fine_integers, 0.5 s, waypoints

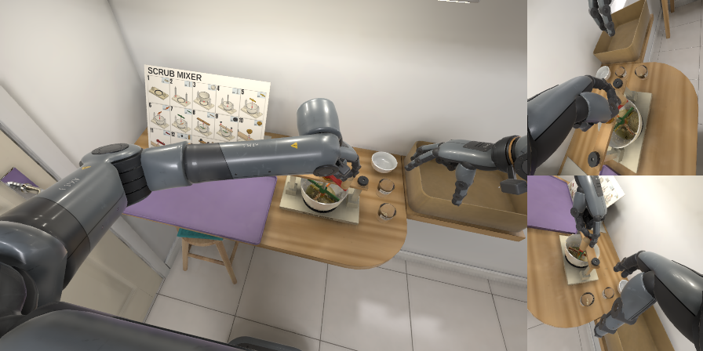R 532 -293 243, 0 0 -100, 75 66 0, 96, tips 17 -12 122, 29 104 124, 6 105 125, -13 40 66. L 535 -79 188, -10 10 -99, -67 73 14, 0, tips 35 -78 94, 30 -110 120, 6 -41 65, -13 -37 59. Base. Head 11 53. Camera 123 13 709, 59 12 -80, 20 -98 0
53176,-29259,24272,-12854,-28646,57,9600,1650,-1154,12215,2888,10427,12390,560,10480,12474,-1309,3998,6646,53482,-7858,18799,11225,-28711,-1994,0,3536,-7771,9443,2952,-10989,12026,560,-4073,6476,-1299,-3727,5930,0,0,0,2001,9198

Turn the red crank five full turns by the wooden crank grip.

53183,-29180,24292,-12859,-28651,72,9600,1659,-1106,12204,2849,10436,12387,560,10476,12401,-1335,4062,6568,50021,-182,18711,11194,-28666,-2042,0,3555,-7833,9406,2914,-10977,12030,560,-4030,6494,-1293,-3722,5941,0,0,0,1972,9190
